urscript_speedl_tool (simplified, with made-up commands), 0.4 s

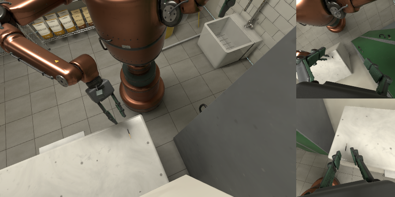R -154 657 181, 37 76 -53, -70 -14 -70, 38. L 109 258 362, 0 100 0, 92 0 -39, 138. Camera 777, -2 92 38, 100 2 0

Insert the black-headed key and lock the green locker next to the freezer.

right: speedl(in_tool([-0.028, -0.017, 0.101, -0.29, 0.13, 0.70]), a=5)
right: rq_move(184)
left: speedl(in_tool([0.000, 0.000, 0.000, 0.00, 0.00, 0.00]), a=5)
left: rq_move(0)
